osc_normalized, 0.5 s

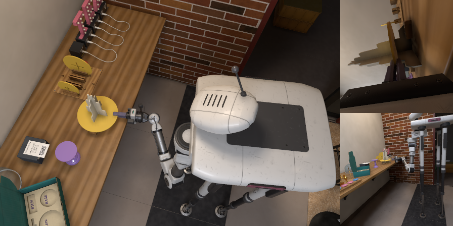R 645 -216 884, 100 -1 0, 0 0 -100, 5. Base. Camera 339 424 2317, 0 -43 -90, -99 -9 5

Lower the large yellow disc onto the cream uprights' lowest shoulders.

[-0.001, -0.001, -0.108, 0.000, 0.000, 0.000, 0.61, 0.000, 0.000, 0.000]
